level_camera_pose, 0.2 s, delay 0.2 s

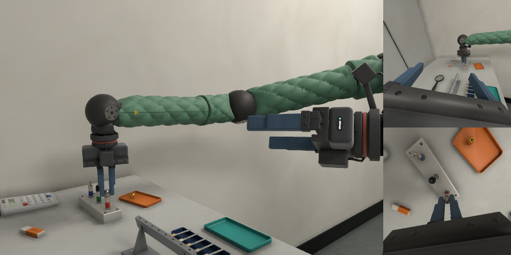R -222 300 846, 0 100 0, 95 0 33, 13. L 116 92 512, -88 7 46, 45 40 80, 110. Camera 376, 0 16 99, 100 0 0
R444575461500600500595500533013 L529523378412507546545540580110

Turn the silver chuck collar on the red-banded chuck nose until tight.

R445575461500600500587500451000
